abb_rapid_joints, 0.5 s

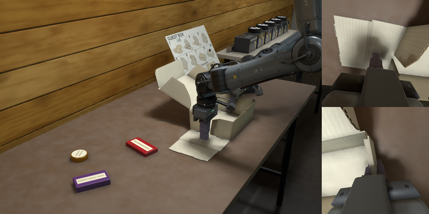R joints -9 15 -55 87 26 -56 34, 276 -68 29, 31 -1 -95, -2 -100 0, 13. L joints -24 9 -5 94 -19 -68 24, 256 237 31, 1 -2 -100, -3 -100 2, 0. Torso joints 652. Base. Camera -185 1243 611, 49 -78 -39, -85 -53 1
T_ROB_R: MoveAbsJ [-9.4,15.1,-54.7,86.8,26.5,-56.5,33.5], vmax, fine, tool0;
T_ROB_R: g_MoveTo 12.6;
T_ROB_L: MoveAbsJ [-23.5,8.7,-5.0,93.9,-18.5,-67.8,23.9], vmax, fine, tool0;
T_ROB_L: g_MoveTo 0.0;
Set_torso [652.3];
Set_base [0.0,0.0,0.0];

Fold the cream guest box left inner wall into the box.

T_ROB_R: MoveAbsJ [-9.5,15.2,-54.5,86.9,26.2,-56.3,33.6], vmax, fine, tool0;
T_ROB_R: g_MoveTo 7.6;
T_ROB_L: MoveAbsJ [-18.5,7.8,13.9,87.6,-32.6,-68.1,18.2], vmax, fine, tool0;
Set_base [0.1,0.0,0.0];
